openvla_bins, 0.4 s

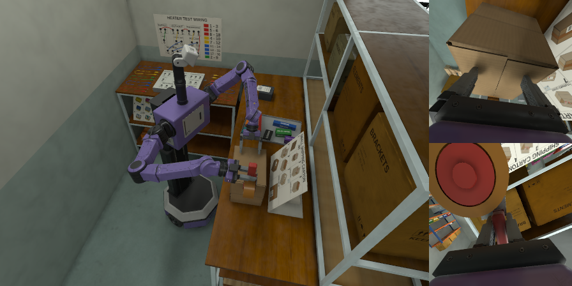R 172 142 1093, 98 19 4, 15 -87 47, 26. L 204 46 1417, -5 96 28, 99 8 -10, 94. Base. Camera 1276, -1 -69 -72

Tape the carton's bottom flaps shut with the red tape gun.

138 76 169 80 123 132 0 128 128 128 128 128 128 255 128 128 128
